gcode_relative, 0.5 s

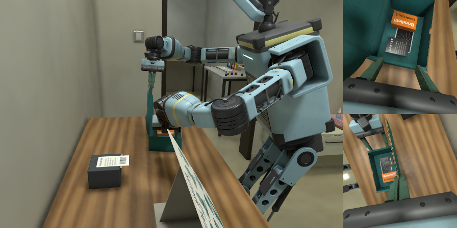R 576 -61 1055, 4 35 -94, 100 0 5, 2. L 493 104 865, 0 -53 -85, -100 -1 0, 78. Base. Camera 443 1162 1333, 2 -94 -33, -100 -3 2

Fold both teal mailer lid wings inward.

T1 G91 G1 X-20.3 Y-0.4 Z-7.4 A-0.3 B-22.8 C0.1 S0.0
T2 G91 G1 X0.0 Y0.0 Z0.0 A0.0 B0.0 C0.0 S78.7
